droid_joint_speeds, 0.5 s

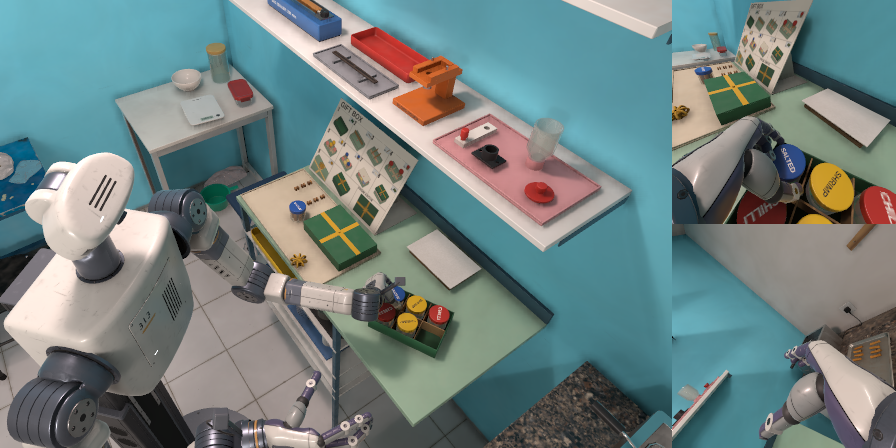R joints 9 16 -14 141 12 -49 98, 500 -82 428, 50 86 3, 86 -50 8, 96, tips 15 -12 123, 21 106 124, 4 106 125, -13 107 122, -28 104 102. L joints 16 12 -7 87 -37 -94 131, 563 411 60, 54 28 -79, 47 -88 1, 43, tips 15 -7 125, 15 -87 125, 6 -43 74, -10 -41 65, -22 -39 59. Torso joints 889. Camera 562 -422 1248, -14 66 -74, 98 22 1

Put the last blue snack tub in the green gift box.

[0.00, 0.00, 0.00, 0.00, 0.00, 0.00, 0.00, 0.00, 0.000, 0.000, 0.000, 0.000, 0.000, 0.000, 0.000, 0.000, 0.000, 0.000, 0.000, 0.000, 0.000, 0.000, 0.000, -0.26, 0.17, 0.20, 0.51, 0.13, -0.19, -0.21, 0.54, 0.000, 0.000, 0.000, 0.000, 0.000, 0.000, 0.000, 0.000, 0.000, 0.000, 0.000, 0.000, 0.002, 0.000, 0.002, 0.002]
